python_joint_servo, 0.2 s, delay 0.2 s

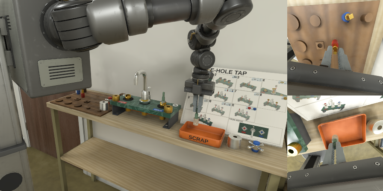R joints 105 32 -125 97 -62 9 -47, 543 -287 114, 0 0 -100, 34 -94 0, 7. L joints 102 70 -125 118 -67 -8 48, 379 464 71, 0 0 -100, 100 6 0, 17. Torso joints 760. Base. Camera -148 -742 434, 62 72 -31, 76 -65 1
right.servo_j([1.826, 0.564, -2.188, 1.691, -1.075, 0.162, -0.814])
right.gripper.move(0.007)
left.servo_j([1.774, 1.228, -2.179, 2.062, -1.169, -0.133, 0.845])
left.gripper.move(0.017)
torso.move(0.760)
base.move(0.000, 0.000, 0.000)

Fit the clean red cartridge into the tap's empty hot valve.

right.servo_j([1.824, 0.565, -2.188, 1.689, -1.072, 0.159, -0.815])
right.gripper.move(0.000)
left.servo_j([1.774, 1.227, -2.179, 2.063, -1.170, -0.134, 0.846])
left.gripper.move(0.000)
